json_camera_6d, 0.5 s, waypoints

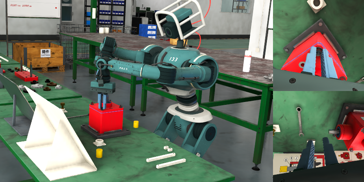R -204 -70 2099, -25 97 -6, 80 17 -58, 20. L -165 74 1823, -5 97 23, -96 -11 26, 12. Base. Camera 654, 6 -97 -23
{"right": {"position": [-0.204, -0.070, 2.099], "rotation": [0.546, 0.189, 0.816, 0.799, 0.174, -0.575], "gripper": 0.020}, "left": {"position": [-0.165, 0.074, 1.823], "rotation": [-0.274, 0.208, -0.939, -0.960, -0.114, 0.255], "gripper": 0.012}, "base": [0.000, 0.000, 0.000]}

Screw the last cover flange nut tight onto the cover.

{"right": {"position": [-0.204, -0.070, 2.100], "rotation": [0.546, 0.189, 0.816, 0.799, 0.174, -0.575], "gripper": 0.020}, "left": {"position": [-0.165, 0.073, 1.824], "rotation": [-0.992, -0.026, -0.121, -0.112, -0.234, 0.966], "gripper": 0.000}, "base": [0.000, 0.000, 0.000]}
